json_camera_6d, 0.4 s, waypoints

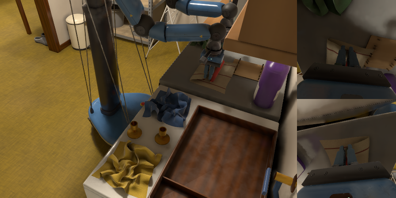R 284 -112 1177, 0 74 67, -89 -31 34, 12. L 389 -256 1338, 0 74 67, 89 31 -34, 12. Base. Camera 1610, 0 -74 -67
{"right": {"position": [0.284, -0.112, 1.177], "rotation": [-0.454, 0.594, -0.664, -0.891, -0.306, 0.336], "gripper": 0.012}, "left": {"position": [0.389, -0.256, 1.338], "rotation": [0.458, -0.594, 0.662, 0.889, 0.307, -0.341], "gripper": 0.012}, "base": [0.000, 0.000, 0.000]}

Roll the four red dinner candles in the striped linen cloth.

{"right": {"position": [0.276, -0.131, 1.176], "rotation": [-0.453, 0.594, -0.665, -0.892, -0.305, 0.335], "gripper": 0.012}, "left": {"position": [0.377, -0.266, 1.327], "rotation": [0.458, -0.594, 0.661, 0.889, 0.308, -0.340], "gripper": 0.012}, "base": [0.000, 0.000, 0.000]}
